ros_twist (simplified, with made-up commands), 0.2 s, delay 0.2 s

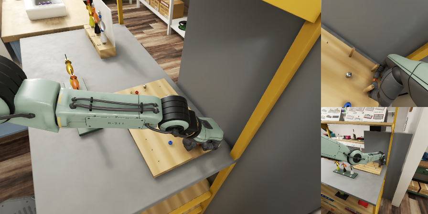R 764 -368 13, 2 -1 -100, 96 -27 2, 0, tips 22 41 128, 25 68 129, 8 53 86, -13 48 76. Base. Camera 408 -553 570, 48 51 -72, 77 -64 6

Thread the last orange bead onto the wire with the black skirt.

twist: {linear: {x: 0.001, y: 0.000, z: 0.187}, angular: {x: 0.00, y: 0.00, z: 0.00}}
gripper: {position: 0.000}
thumb: {thumb_x: 0.000, thumb_y: 0.000, thumb_z: 0.000}
index: {index_x: 0.001, index_y: -0.007, index_z: 0.000}
middle: {middle_x: 0.000, middle_y: 0.000, middle_z: -0.011}
ring: {ring_x: 0.000, ring_y: 0.004, ring_z: -0.013}
cmd_vel: {linear: {x: 0.000, y: 0.000}, angular: {z: 0.00}}
